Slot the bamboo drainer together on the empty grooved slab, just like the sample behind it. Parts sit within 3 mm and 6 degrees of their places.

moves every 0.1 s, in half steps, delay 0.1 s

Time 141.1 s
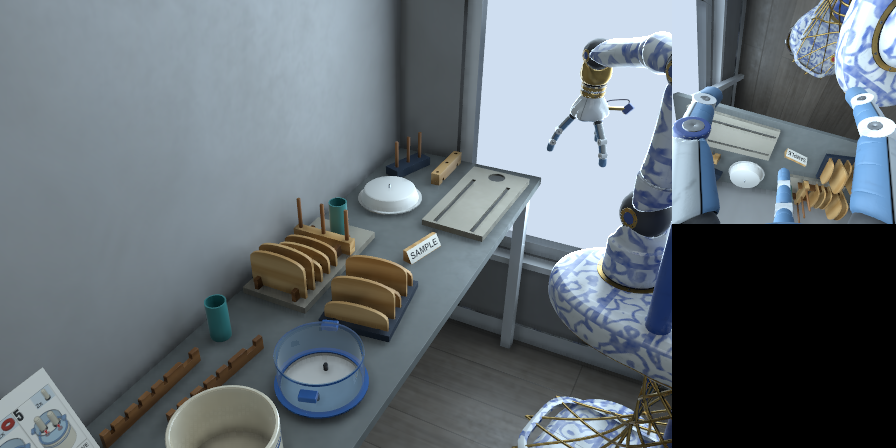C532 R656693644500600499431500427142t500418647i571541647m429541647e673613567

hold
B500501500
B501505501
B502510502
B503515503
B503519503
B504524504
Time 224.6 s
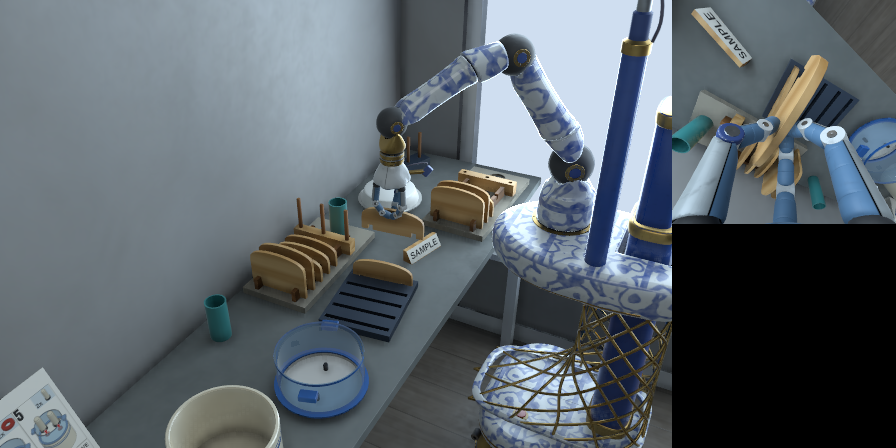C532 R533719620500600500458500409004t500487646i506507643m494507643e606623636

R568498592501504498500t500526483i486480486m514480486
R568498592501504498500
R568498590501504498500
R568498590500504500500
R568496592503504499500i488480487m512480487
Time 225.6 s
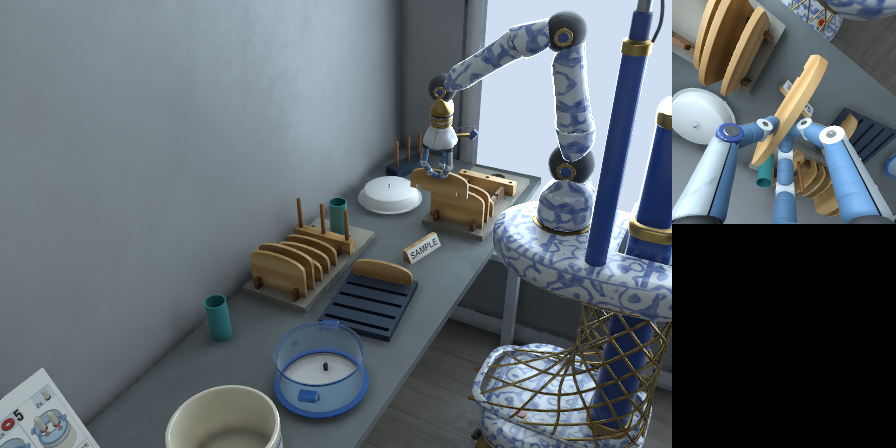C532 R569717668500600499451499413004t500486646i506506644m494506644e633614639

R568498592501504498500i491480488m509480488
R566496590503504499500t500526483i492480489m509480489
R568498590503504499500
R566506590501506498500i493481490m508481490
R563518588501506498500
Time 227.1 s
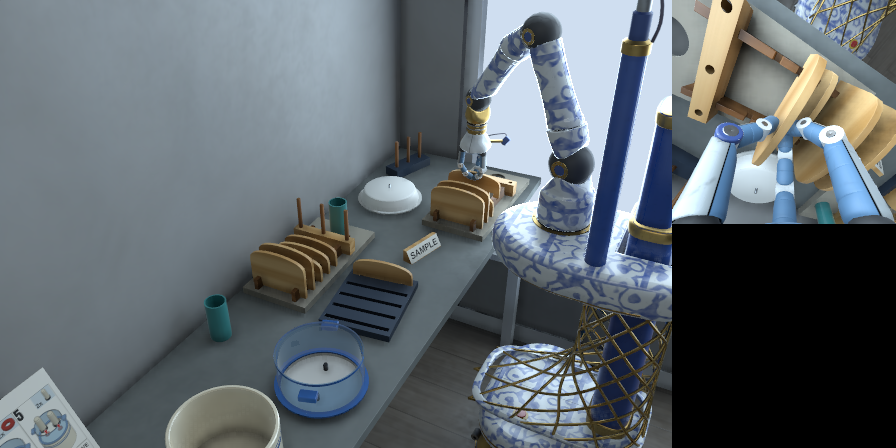C532 R599744707501600499446500416004t500486646i506505644m494505644e624620660

R500500500
R498512499t500529480m509479488
R498524499
R498530499t500530479i491479488
R500528500
R500522500
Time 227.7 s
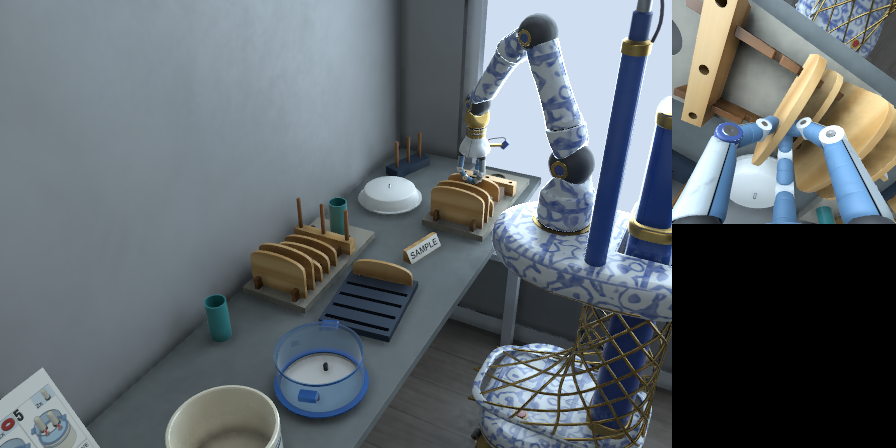C532 R598749707501600500446500416004t500486646i506505644m494505644e621623663

R500520500
R500522500
R500524500
R500516500
R501504498502500501500
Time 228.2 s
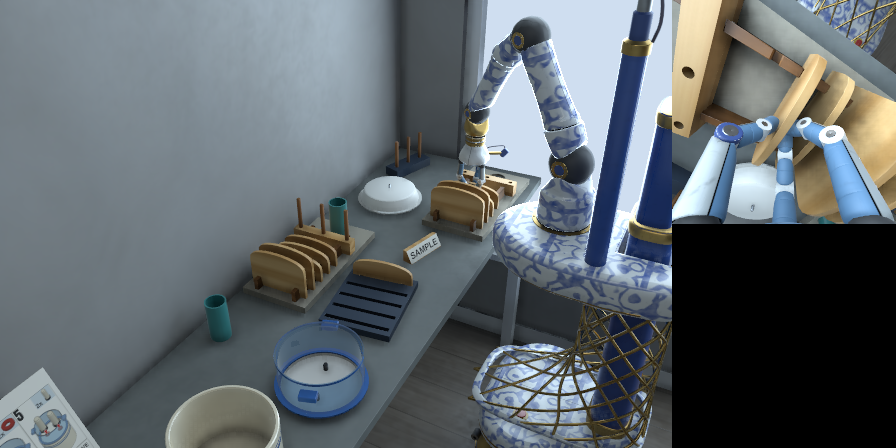C532 R598755707501600499446500416004t500486646i506505644m494505644e619625667

hold
R500500500
Rt500524485i490486491m510486491
Rt500509496i497495498m503495498
R500502500t500499500i501500500m499500500
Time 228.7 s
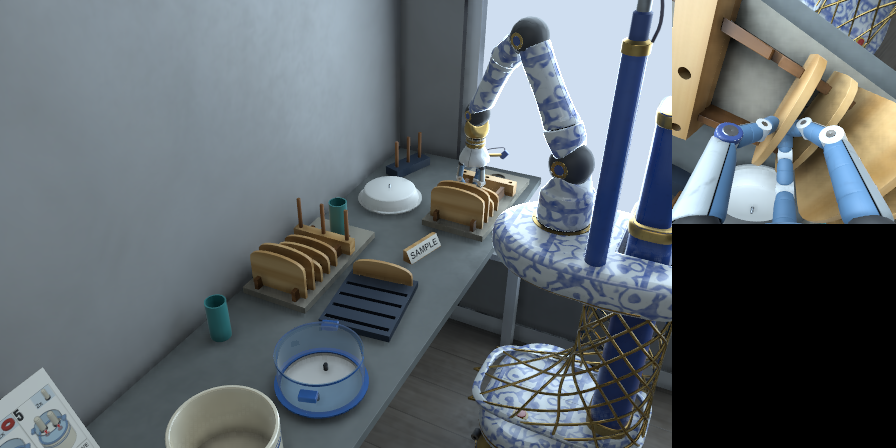C532 R598755707501600500446501416004t500486646i506505644m494506644e619625667

Rt500499500i501500500m499500500
Rt500499500i502500500m498500500
Rt500498500i502501500m498501500
Rt500495499i507503500m493503500
Rt500489499i514507501m486507501
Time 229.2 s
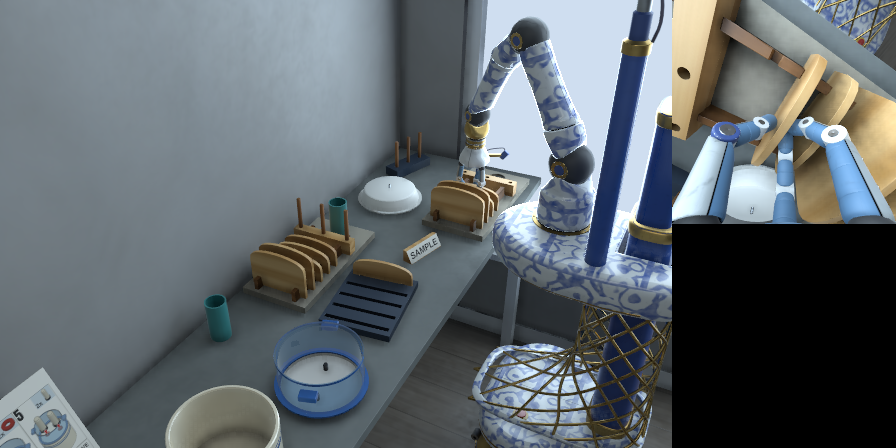C532 R598756707501600500446501416013t500481647i509508644m491508644e619625667

R500496500t500492500i513506502m487505502
R498474499
R497448497t500500501i504501501m496501501
R491422489
R482410476t500501500
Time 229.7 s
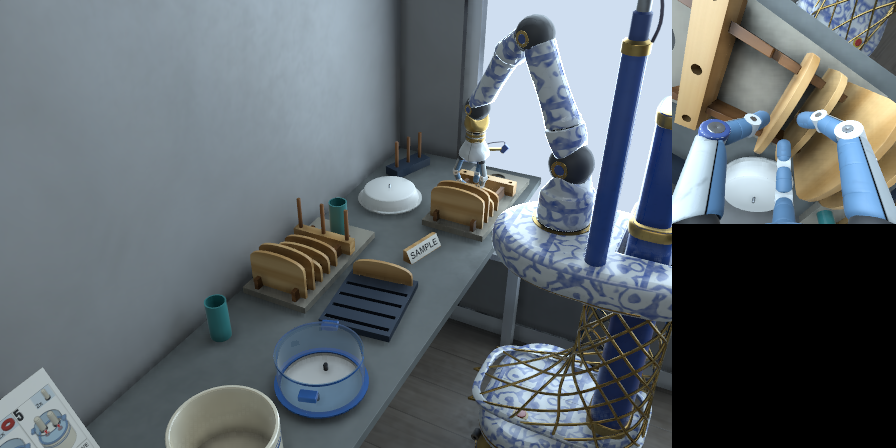C532 R597746706500600501446501416036t500473647i522513646m478513646e623621660

R464414455
R450432438499498497500
R437460426498496499500
R429486417498494499500
R429502413498494499500
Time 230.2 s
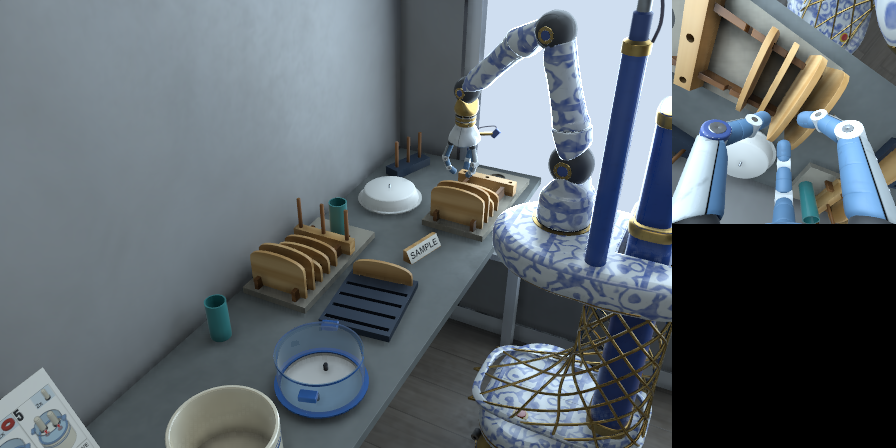C532 R584731690501600501448501415036t500474647i522513646m478513646e629616647

R429508411497494501500
R429510411497494501500
R429510413499494502500
R428510415
R429510413497496501500
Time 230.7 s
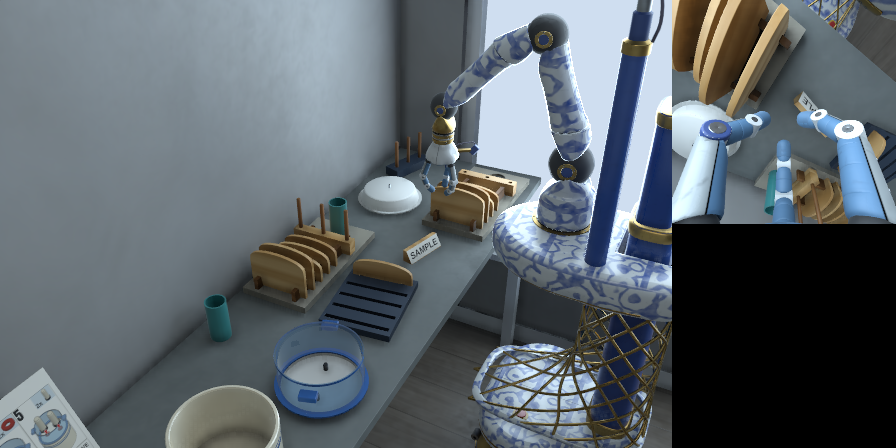C532 R565734667501600501452502412036t500474647i522513646m478513646e621617644

R429510413497494501500
R429510413
R430510414499496502500
R429510413497494501500
R429510413497494501500
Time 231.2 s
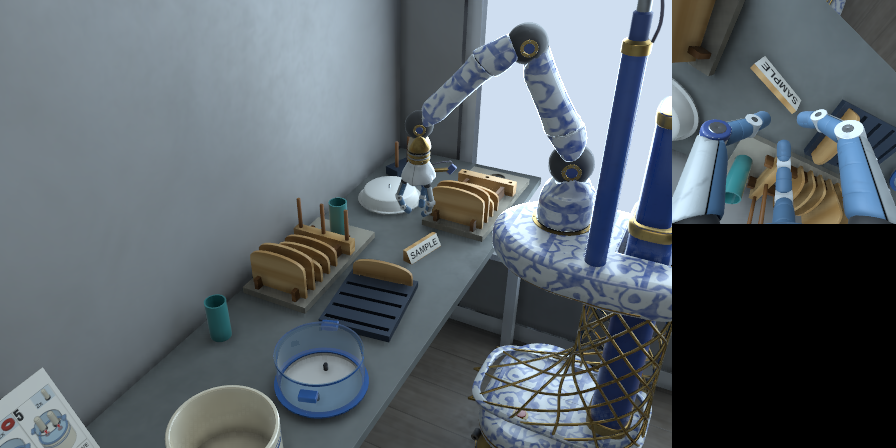C532 R546736644501600501456501410036t500474647i522513646m478513646e608622640

R430510415499494502500
R430512415499494502500e444532466
R430520415499492502500
R436534422
R443548432
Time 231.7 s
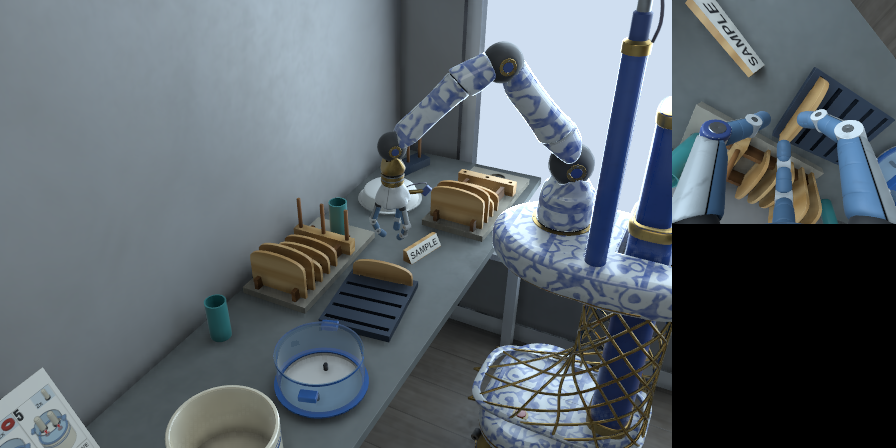C532 R528741622501600501461501408036t500474647i522513646m478513646e593632632

R463552457
R481548480
R495528494
R498510499
hold
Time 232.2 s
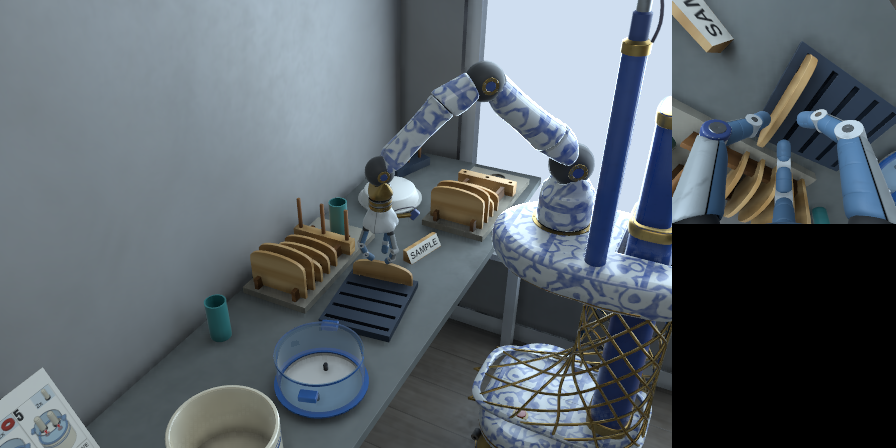C532 R522751615501600501461501408036t500474647i522513646m478513646e585639629

hold
R502518501t500503500i499499501m502499501
R502536501t500509500i494496501m506496501
R500542500t500512500i490494500m510494500
R500536500499500497500t500511500i489494500m511494500
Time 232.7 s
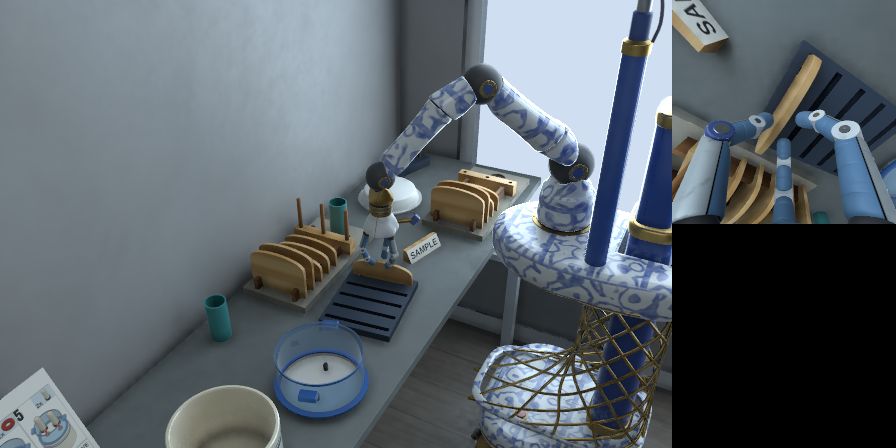C532 R522757616500600501461501408023t500482647i518510647m483510647e582641629

R502520501t500508496i488494494m512494494
R502508501500500500500t500518489i477486484m523486484
Rt500528480i470480471m531480471
Rt500530479i475481476m525480475
Rt500531478i473481472m525480475
